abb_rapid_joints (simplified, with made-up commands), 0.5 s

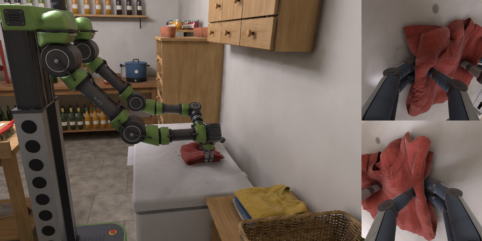R joints 2 35 57 58 -91 86, 686 -105 877, 8 31 -95, 4 -95 -30, 3, tips 0 -12 146, 12 8 147, -12 7 147. L joints -3 37 50 66 -84 87, 682 28 872, 2 -43 -90, 0 -90 43, 4, tips 0 14 146, 12 -7 147, -12 -8 146. Torso joints 640. Base. Camera 374 -1263 1484, 14 94 -32, 99 -15 1
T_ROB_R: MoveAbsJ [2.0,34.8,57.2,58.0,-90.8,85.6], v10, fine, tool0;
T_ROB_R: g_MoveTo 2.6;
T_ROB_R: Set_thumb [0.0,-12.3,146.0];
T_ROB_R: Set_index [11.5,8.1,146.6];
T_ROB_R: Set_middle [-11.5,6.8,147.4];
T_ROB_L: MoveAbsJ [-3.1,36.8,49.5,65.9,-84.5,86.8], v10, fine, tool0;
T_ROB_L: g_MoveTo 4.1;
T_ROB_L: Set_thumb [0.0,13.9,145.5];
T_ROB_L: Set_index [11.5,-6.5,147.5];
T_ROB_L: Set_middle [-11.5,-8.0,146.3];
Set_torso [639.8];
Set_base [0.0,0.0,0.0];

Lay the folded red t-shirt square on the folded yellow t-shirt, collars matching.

T_ROB_R: MoveAbsJ [1.8,34.8,62.2,57.2,-93.5,90.9], v50, fine, tool0;
T_ROB_R: g_MoveTo 0.0;
T_ROB_R: Set_thumb [0.0,17.9,127.8];
T_ROB_R: Set_index [11.5,-14.4,134.5];
T_ROB_R: Set_middle [-11.5,-17.5,133.8];
T_ROB_L: MoveAbsJ [-4.9,34.7,59.1,59.0,-85.3,93.5], v80, fine, tool0;
T_ROB_L: g_MoveTo 0.0;
T_ROB_L: Set_thumb [0.0,-14.9,129.3];
T_ROB_L: Set_index [11.5,17.5,133.9];
T_ROB_L: Set_middle [-11.5,13.4,134.9];
